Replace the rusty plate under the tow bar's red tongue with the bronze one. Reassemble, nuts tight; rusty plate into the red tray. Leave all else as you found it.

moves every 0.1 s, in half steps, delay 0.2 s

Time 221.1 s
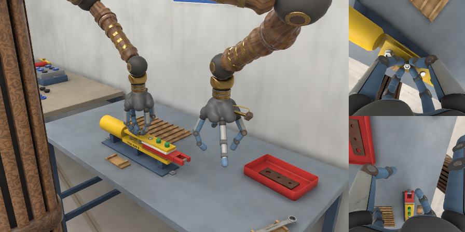C521 R538629506500600501400500501080t500450679i644500660m500549679r356500660e560503420 L464645576500600500575500566025t500522679i522499678m500477679r478501678e404515637

L496500500500394500500
L498500499502394501500e451568480
L498500499502394501500
L498500499501394498500
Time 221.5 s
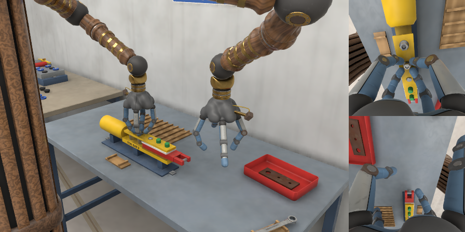C521 R538629506500600501400500501080t500450679i644500660m500549679r356500660e560503420 L464645576500600499493501600027t500523679i523499679m500477679r477501679e387535634

L497500501501394498500
L497500501500394500500e456572457
L497500498502394501500
L497500498502394501500
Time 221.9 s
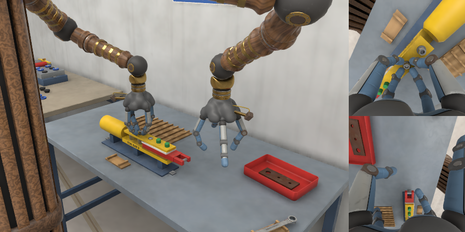C521 R538629506500600501400500501080t500450679i644500660m500549679r356500660e560503420 L464645576500600499429500570027t500523679i523499679m500477679r477501679e378547628

L498500499501392498500
L497500501501392498500
L496498500502394501500e474566429
L498498499502394501500
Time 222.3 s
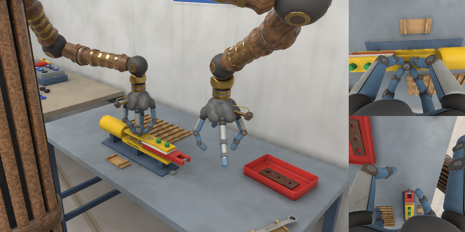C521 R538629506500600501400500501080t500450679i644500660m500549679r356500660e560503420 L464645576500600499401500484027t500523679i523499679m500477679r477501679e366568611

L498500499502394501500
L497500498502394501500
L498500499503394499500
L498500499503394499500e500550405
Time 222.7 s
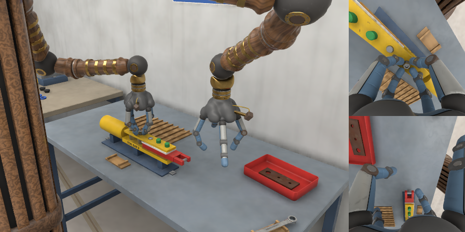C521 R538629506500600501400500501080t500450679i644500660m500549679r356500660e560503420 L464645576500600499436499423027t500523679i523499679m500477679r477501679e362579597

L496500500503394499500
L496500500503394499500
L498500499502394501500
L498498499502394501500
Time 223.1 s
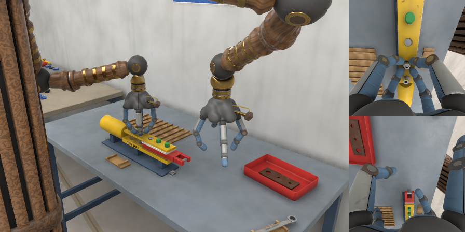C521 R538629506500600501400500501080t500450679i644500660m500549679r356500660e560503420 L464645576500600499514499401027t500523679i523499679m500477679r477501679e361591575

L498500499503394499500
L496500500503396499500
L496500500500396500500
L497498501500402500500
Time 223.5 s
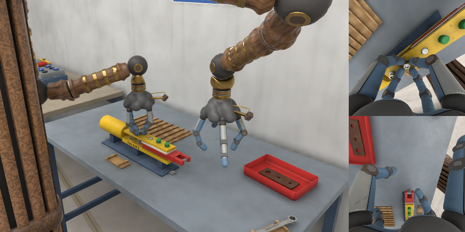C521 R538629506500600501400500501080t500450679i644500660m500549679r356500660e560503420 L464645576500600500588500452027t500523679i523499679m500477679r477501679e364597554

L498498499502438501500
hold
L497500498500498500500
hold
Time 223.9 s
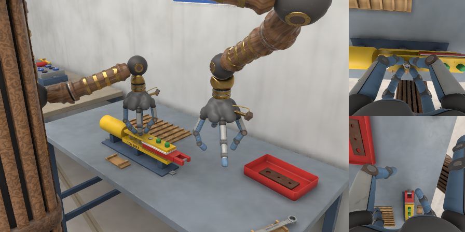C521 R538629506500600501400500501080t500450679i644500660m500549679r356500660e560503420 L464645576500600500600500508027t500523679i523499679m500477679r477501679e366598550

Lt500498500i498501500m500502500r502499500
L497498501500502500500t500495500i496501500m500505500r505499500
L497498501500504500500i495500500r505500500
L497498501501506498500t500495500i495500500m500505500r506500500
